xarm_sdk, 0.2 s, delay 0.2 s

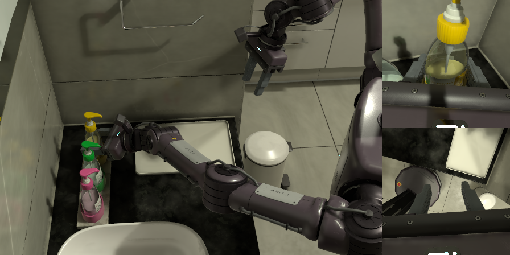R 390 -136 1141, 19 18 -97, 69 -72 0, 50. L 822 -5 892, 94 7 -34, 7 -100 -1, 62. Base. Camera 225 827 2014, 22 -64 -73, -94 -33 0
right.set_servo_cartesian([389.5, -136.4, 1141.1, -179.8, -15.2, 43.6])
right.set_gripper_position(388)
left.set_servo_cartesian([822.3, -5.4, 892.3, -178.5, -70.4, 2.7])
left.set_gripper_position(481)
base.move(0.0, 0.0, 0.0)

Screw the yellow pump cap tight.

right.set_servo_cartesian([389.3, -136.3, 1141.2, -179.8, -15.2, 43.6])
left.set_servo_cartesian([823.1, -5.4, 881.5, -178.5, -70.4, 2.6])
left.set_gripper_position(405)
base.move(-0.2, 0.0, 0.0)
